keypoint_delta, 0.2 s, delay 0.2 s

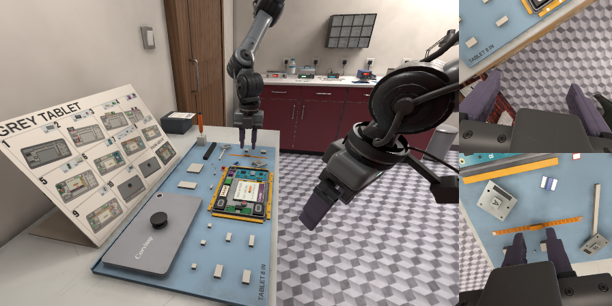R 63 336 699, 0 100 0, -98 0 21, 30. L 167 257 285, -16 96 23, 82 0 58, 94. Base. Camera 395, -1 47 88, 100 1 0

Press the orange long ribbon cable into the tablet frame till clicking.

R498532503502499497502499497 L500500500 B500500500
